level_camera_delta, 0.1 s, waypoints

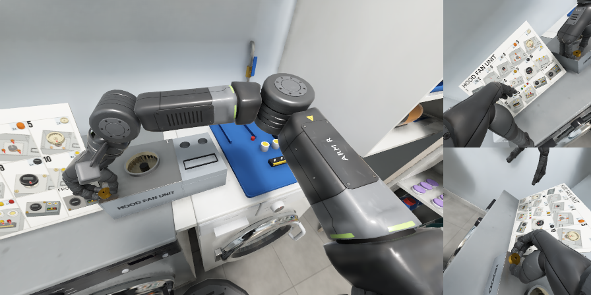R -270 336 195, 0 100 0, -99 0 -17, 18, tips 13 31 124, 24 64 125, 6 62 125, -9 40 59, -21 40 53. L -487 241 25, 0 100 0, 25 0 -97, 96, tips 15 12 123, 21 -106 124, 4 -106 125, -13 -107 122, -28 -104 102. Base. Head -20 35. Camera 445, 3 67 74, 100 -5 0

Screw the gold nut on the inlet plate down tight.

R500500498499566500486t504511498i499495499m500498499r499501498l500501498 L500501500500499500500 B500500499 E503500
